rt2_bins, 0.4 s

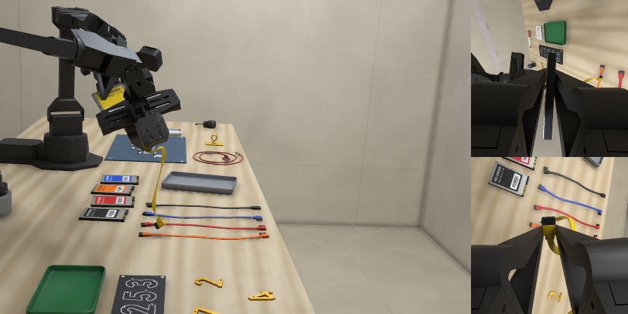R 359 -139 203, 12 56 -82, 90 30 33, 13. L 261 -29 275, 7 -82 -56, 8 57 -82, 6. Camera 478 -1294 468, 5 97 -23, 100 -3 6

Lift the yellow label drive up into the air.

0 127 127 127 126 129 128 243 128 128 129 127 128 128 255
